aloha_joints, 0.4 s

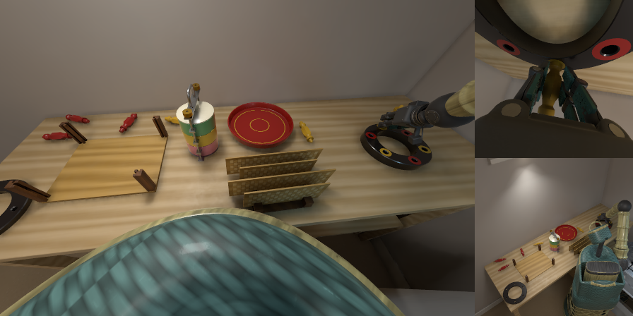R joints 147 0 2 110 -47 11 35, 859 -164 71, 69 18 -70, -26 96 -1, 27. Torso joints 472. Base. Head 35 52. Camera 112 43 473, 50 35 -79, 57 -82 0
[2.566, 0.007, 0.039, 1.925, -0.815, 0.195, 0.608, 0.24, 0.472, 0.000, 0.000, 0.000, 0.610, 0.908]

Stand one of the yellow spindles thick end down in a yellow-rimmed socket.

[2.566, 0.008, 0.039, 1.925, -0.815, 0.195, 0.608, 0.44, 0.472, 0.000, 0.000, 0.000, 0.610, 0.907]
